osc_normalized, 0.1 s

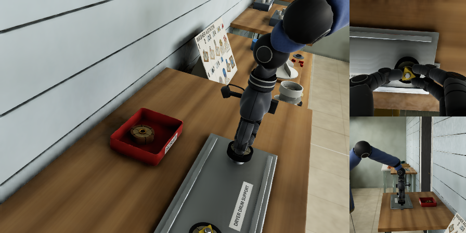R 700 -1 56, 0 0 -100, 26 -97 0, 18, tips 0 -22 159, 15 19 160, -15 18 160. Camera 501 644 536, 46 -70 -54, -79 -61 13

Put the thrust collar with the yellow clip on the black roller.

[0.003, 0.004, 0.009, 0.001, 0.000, -0.035, 0.81, 0.000, -0.025, 0.009, 0.000, 0.022, 0.006, 0.000, 0.019, 0.007]
